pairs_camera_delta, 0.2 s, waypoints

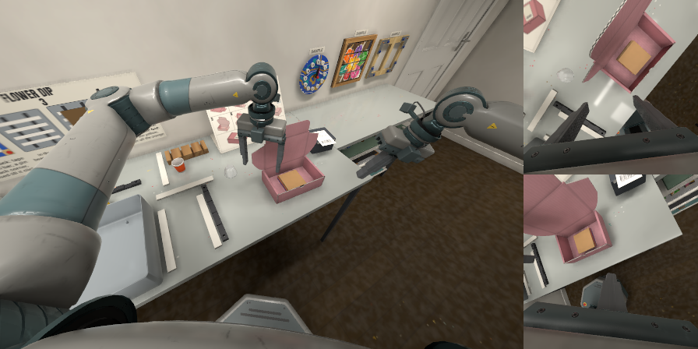R 325 -2 566, -33 53 78, 94 27 20, 0. L -1 -35 591, 0 67 74, 95 23 -20, 104. Base. Camera 1409, 0 -67 -75

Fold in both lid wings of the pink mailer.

R: position x=-1 y=+0 z=+0 | L: position x=-1 y=+0 z=+0 | base forward=+0 left=-6 turn_left=+0.5
